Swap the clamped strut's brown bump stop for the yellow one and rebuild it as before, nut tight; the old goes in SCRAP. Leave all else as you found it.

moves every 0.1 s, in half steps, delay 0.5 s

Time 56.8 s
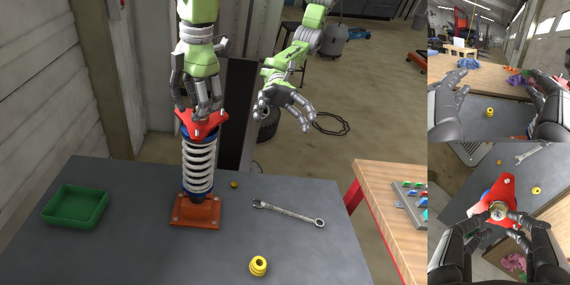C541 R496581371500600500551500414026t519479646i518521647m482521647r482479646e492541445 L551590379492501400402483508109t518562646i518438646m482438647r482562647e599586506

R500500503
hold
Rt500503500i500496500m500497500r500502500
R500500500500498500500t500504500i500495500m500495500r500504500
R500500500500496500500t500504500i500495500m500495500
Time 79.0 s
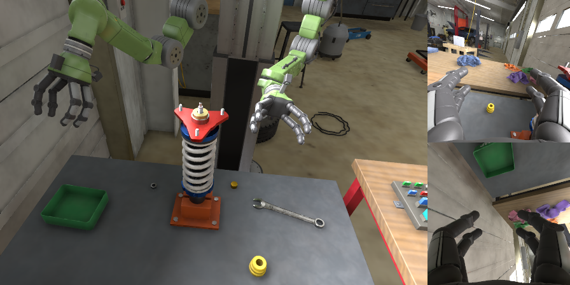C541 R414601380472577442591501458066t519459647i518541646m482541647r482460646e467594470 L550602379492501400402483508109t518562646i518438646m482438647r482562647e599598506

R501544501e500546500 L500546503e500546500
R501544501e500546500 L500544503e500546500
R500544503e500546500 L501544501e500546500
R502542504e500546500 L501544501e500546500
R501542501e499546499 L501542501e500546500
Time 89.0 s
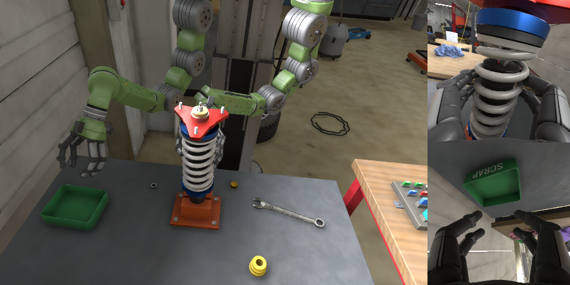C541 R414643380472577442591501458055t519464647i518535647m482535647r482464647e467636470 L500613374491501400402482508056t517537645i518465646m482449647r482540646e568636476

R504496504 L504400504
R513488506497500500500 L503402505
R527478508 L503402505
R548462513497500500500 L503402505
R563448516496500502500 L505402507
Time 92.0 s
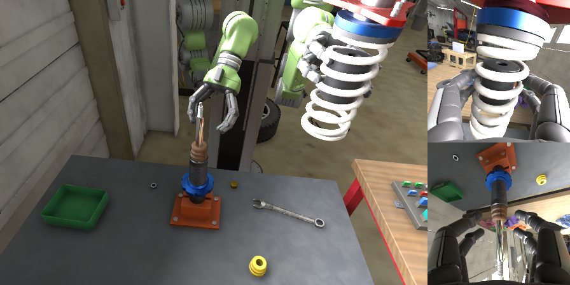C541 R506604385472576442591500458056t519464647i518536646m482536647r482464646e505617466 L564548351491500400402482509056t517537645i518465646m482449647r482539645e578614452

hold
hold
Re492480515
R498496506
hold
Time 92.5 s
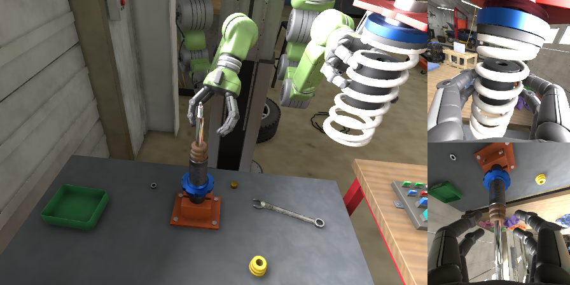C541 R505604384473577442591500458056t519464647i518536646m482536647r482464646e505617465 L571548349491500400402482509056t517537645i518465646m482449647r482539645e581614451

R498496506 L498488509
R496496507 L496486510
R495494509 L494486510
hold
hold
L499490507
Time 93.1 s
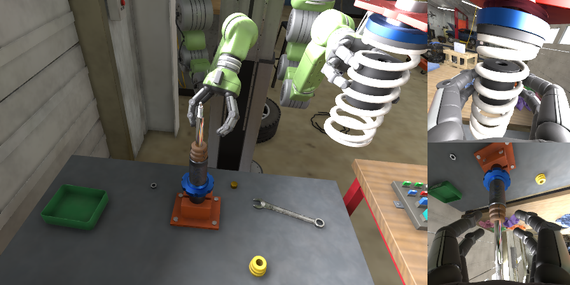C541 R505604384473577442591499458056t519464647i518536646m482536647r482464646e505617465 L571548348491500400402482508056t517537645i518465646m482449647r482539645e581614451

hold
R494500500
R490506491e497504492
R484512478e493504486
R478516465499500501500
R475518459
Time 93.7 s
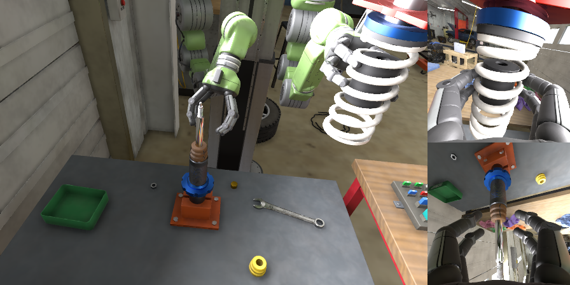C541 R505604385473577442591499458056t519464647i518536646m482536647r482464646e505617465 L570548349491500400402482508056t517537645i518465646m482449647r482539645e581614451

R476512460
R483506471
R488500484
R491498495
hold
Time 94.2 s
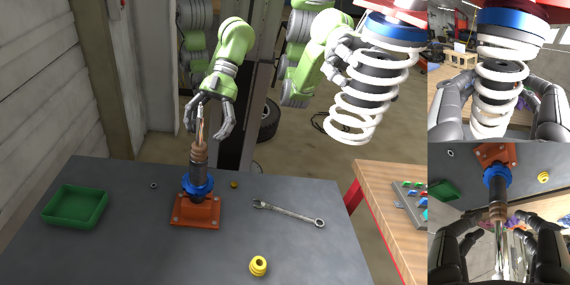C541 R502607379473577442591500458056t519464647i518536646m482536647r482464646e503618463 L570548349491500400402482508056t517537645i518465646m482449647r482539645e581614451

hold
hold
hold
R499498504t500506500i500494500m500494500r500505500
Rt500511500i500489500m500489500r500511500
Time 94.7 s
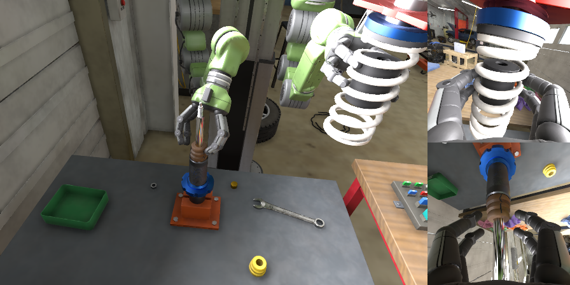C541 R498609371473576442591500458056t519464647i518536646m482536647r482464646e502619458 L570548349491500400402482508056t517537645i518465646m482449647r482539645e581614451

R500496506501498499500t500512500i500488500m500488500r500512500
Rt500504500i500493500m500493500r500508500
R498496506500500500500t500504499i500494499m500494499r500505499
Rt500509497i500488496m500489496r500510497
Rt500515495i500481493m500483493r500517494
Rm500486495
Rt500516495i500479493m500489497r500511496
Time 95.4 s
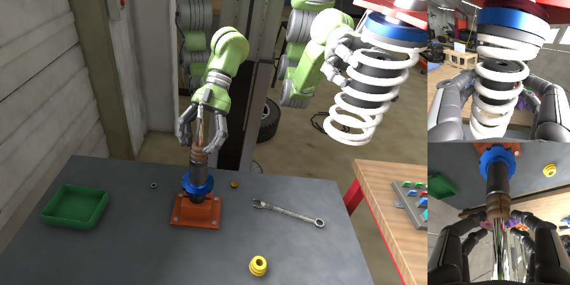C541 R499609371473577442591500458038t519473647i518527647m482526647r482474647e502618458 L570548349491500400402482508056t517537645i518465646m482449647r482539645e581614451

Rm500495500r500505499
Rm500498500r500502500
hold
hold
hold
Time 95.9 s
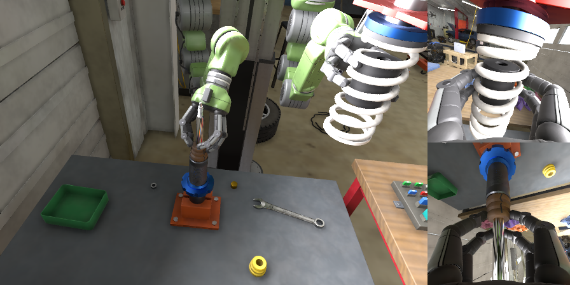C541 R499609371473577442591500458035t519475646i518525646m482510641r482489642e502618458 L570548349491500400402482508056t517537645i518465646m482449647r482539645e581614451

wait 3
R499484504
R499468504
R498442506
R499424507
R500410506
R499406504
R498404506
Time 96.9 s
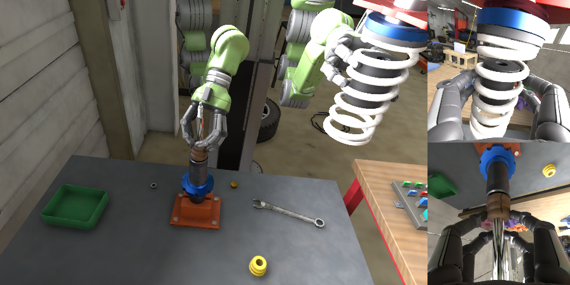C541 R499606371473577442591500458034t519475646i518525646m482507641r482492641e502616457 L570548349491500400402482508056t517537645i518465646m482449647r482539645e581614451

R499404507
R499404507
R498406506
R492410506
R485420505
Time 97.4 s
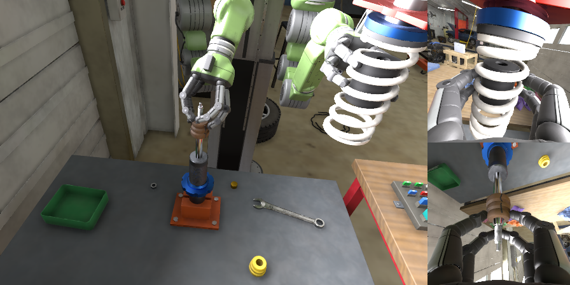C541 R499587371473577442591500458034t519475646i518525646m482507641r482492641e503603452 L570548349491500400402482508056t517537645i518465646m482449647r482539645e581614451

R468448503e479446508 Le498496493
R450484499497500500500e471482506
R432520496
R422548495
R419558495
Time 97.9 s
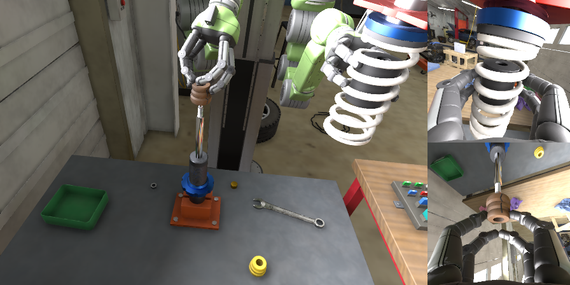C541 R498564371473577442591500458034t519475646i518525646m482507641r482492641e504581450 L570548349491500400402482508056t517537645i518465646m482449647r482539645e581614451

R420564496500502500500
R421564499500506500500
R423564499499506501500
R425566500499508501500
R425566500500508500500
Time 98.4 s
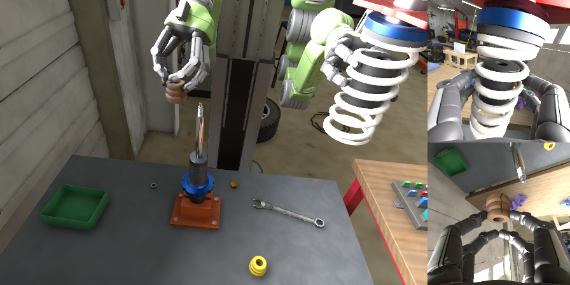C541 R483566369473576442591500458034t519475646i518525646m482507641r482492641e496580450 L570548349491500400402482509056t517537645i518465646m482449647r482539645e581614450

R426566502500508500500
R426566502500508500500
R428570503500510500500
R428568503499510501500
R429568504499510501500
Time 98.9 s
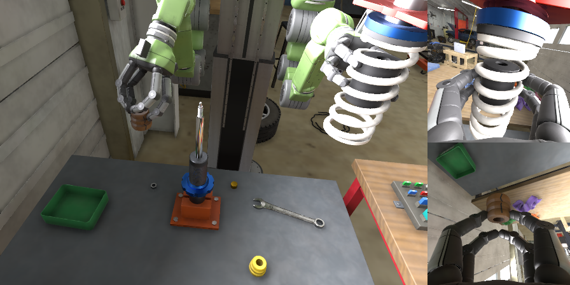C541 R461586367470576443588500453034t519475646i518525646m482507641r482492641e484599450 L570548349491500400402482509056t517537645i518465646m482449647r482539645e581614450

R429570504500510500500
R431570506500510500500
R431570506499510501500
R432572507499510501500
R434574508500512500500
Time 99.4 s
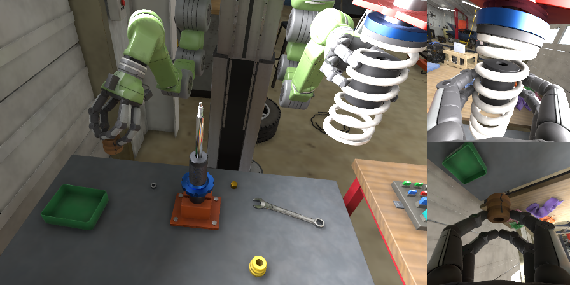C541 R444602366465576445585500447034t519475646i518525646m482507641r482492641e478610452 L570548349491500400402482509056t517537645i518465646m482449647r482539645e581614450

R435574510500512500500
R437574511499510501500
R438576512499510501500
R443576513500510500500
R448576513499510499500
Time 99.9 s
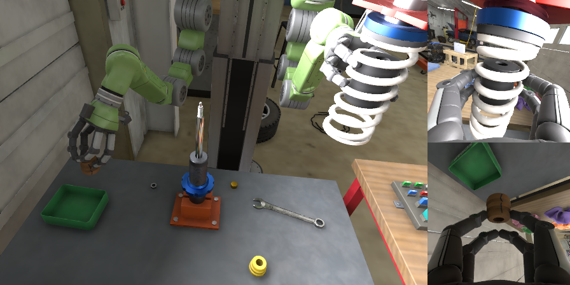C541 R427622367461576449580500440034t519475646i518525646m482507641r482492641e472620456 L570548349491500400402482509056t517537645i518465646m482449647r482539645e581614450

R457572513499508499500
R472558510499506501500
R485538508499504501500
R495518506
hold
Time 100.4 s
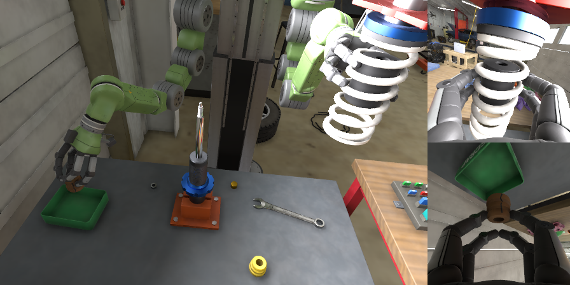C541 R409645369456577453573500432034t519475646i518525646m482507641r482492641e468629461 L570548349491500400402482509056t517537645i518465646m482449647r482539645e581614450

hold
hold
hold
hold
R503496503
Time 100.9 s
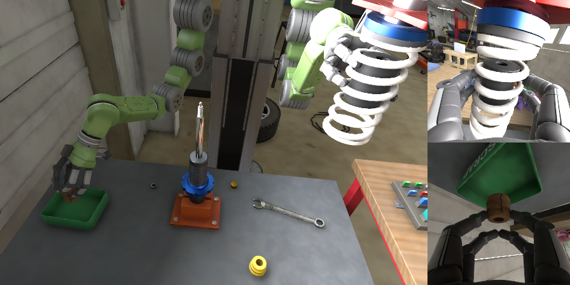C541 R405654370454576454571500429034t519475646i518525646m482507641r482492641e468632463 L570548349491500400402482508056t517537645i518465646m482449647r482539645e581614450

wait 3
R500506503
R500518503
R502536504
R502548504
R502552504
R500542503
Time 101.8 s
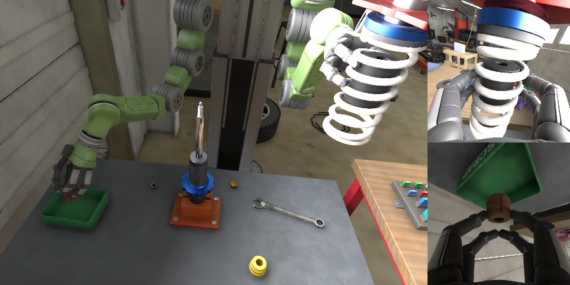C541 R405654370454576454571500429034t519475646i518525646m482507641r482492641e468632463 L570548349491500400402482508056t517537645i518465646m482449647r482539645e581614450

R502532504
R502522504
R502514504
R500506503
hold
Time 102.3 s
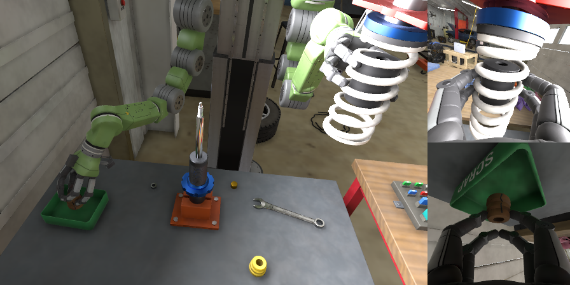C541 R406664369454577455571500429034t519475646i518525646m482507641r482492641e469634465 L570548349491500400402482508056t517537645i518465646m482449647r482539645e581614450

R499498504
hold
hold
hold
hold
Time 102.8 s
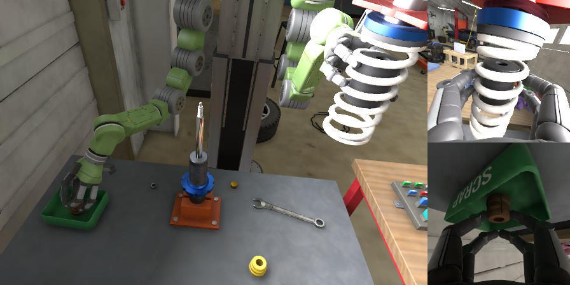C541 R406670369454576454571500429034t519475646i518525646m482507641r482492641e469636466 L570548349491500400402482508056t517537645i518465646m482449647r482539645e581614450

hold
R499498504
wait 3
Rt500508498i500489498r500501500
Rt501500500i500499500m500499500r500501500
Rt500499500i500501500m500501500r500499500
Rt500498500i500501500m500502500r500498500
Rt500498500i500502500m500503500r500497500
Rt500498499m500503500r500497500
R500498503t500492500i500509500m500517503r500484503
Rt499491500i500510500m500523504r500478504
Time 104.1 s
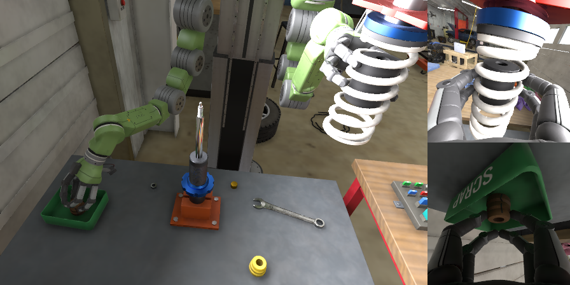C541 R406670369454576454571500429037t519474647i518526647m482507641r482492641e469636466 L570548349491500400402482508056t517537645i518465646m482449647r482539645e581614450

Rt499494500i500507500m500521504r500479504
Ri500502500m500514502r500487502
Rm500507501r500493501
Rm500504501
hold
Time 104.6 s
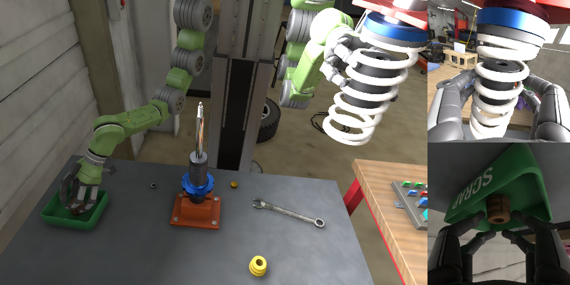C541 R406671369454576454571500429048t519468646i518532647m482517643r482483643e469636466 L570548349491500400402482508056t517537645i518465646m482449647r482539645e581614450

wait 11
R499490504
R500480506
R500462503
R500444503
R507430507503498497500
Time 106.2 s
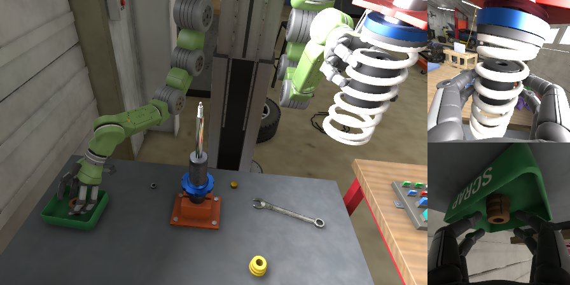C541 R406671369454576454571500429056t518464646i518536647m482536647r482465646e469636466 L570548349491500400402482508056t517537645i518465646m482449647r482539645e581614450

R521428519505494494500
R543436530508490491500
R569450545512486489500
R590458553515482489500
R603466556515482489500
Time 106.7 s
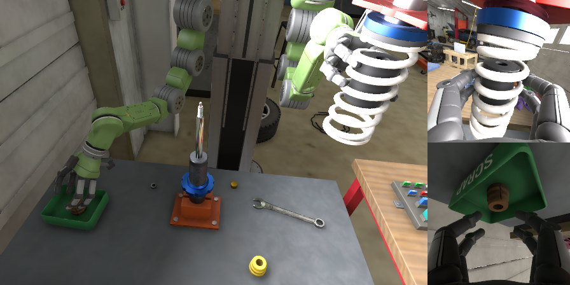C541 R406663369455577454571500430056t518464646i518536647m482536647r482465646e469635465 L570548349491500400402482508056t517537645i518465646m482449647r482539645e581614450

R608470556512482489500
R612474554512482489500
R612476551512482492500
R613476547511482494500
R616478544508482494500
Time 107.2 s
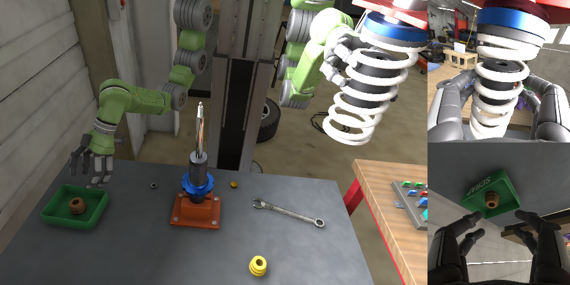C541 R422649378466584457579501438056t518464646i518536647m482536647r482465646e471632467 L570548349491500400402482508056t517537645i518465646m482449647r482539645e581614450

R620478539508484494500
R621480535507484495500
R621482529505484497500
R622486522505482497500
R623486515505482497500
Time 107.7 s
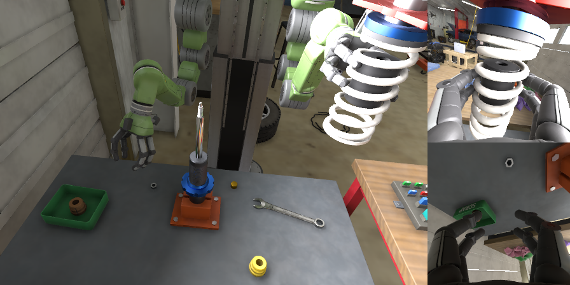C541 R454642391478589461588500452056t518464646i518536647m482536647r482465646e482632477 L570548349491500400402482508056t517537645i518465646m482449647r482539645e581614450

R624488505503484497500
R622492495501484499500
R620496485499484499500e534484477 Le498496493
R616498472497484500500 Le500498503
R611502459496484499500
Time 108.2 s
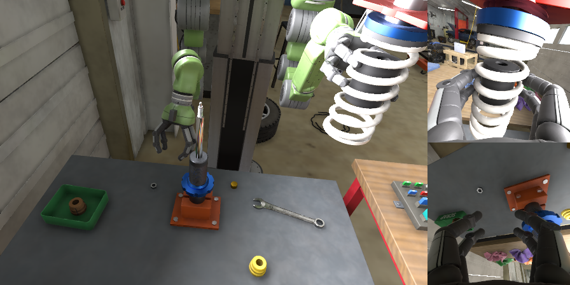C541 R486638397486592462594500466056t518464646i518536647m482536647r482465646e491629481 L570548349491500400402482508056t517537645i518465646m482449647r482539645e581614450

R604508445494486498500
R593514430493486499500
R583518418490488499500
R569524409487490499500
R556528403484490500500
